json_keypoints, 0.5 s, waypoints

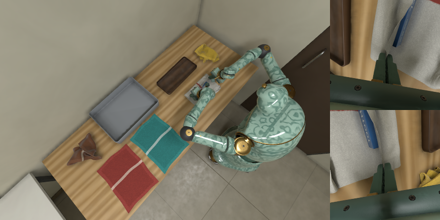R 608 -92 39, 50 1 -87, 87 2 50, 2. L 612 126 39, 50 2 -86, -86 0 -50, 2. Base. Camera 377 616 1180, 25 -22 -94, -71 -70 -2
{"right": {"points": [548.4, -93.3, 143.5, 598.8, -92.7, 34.1, 617.6, -92.2, 44.9]}, "left": {"points": [551.5, 123.8, 142.7, 602.3, 125.7, 33.4, 621.3, 125.7, 44.4]}, "base": [0.0, 0.0, 0.000]}

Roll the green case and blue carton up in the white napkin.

{"right": {"points": [548.0, -92.8, 143.7, 591.6, -92.5, 30.3, 624.3, -91.5, 49.2]}, "left": {"points": [550.9, 123.3, 142.9, 594.7, 125.3, 29.6, 627.5, 125.3, 48.7]}, "base": [-0.1, -0.1, 0.000]}
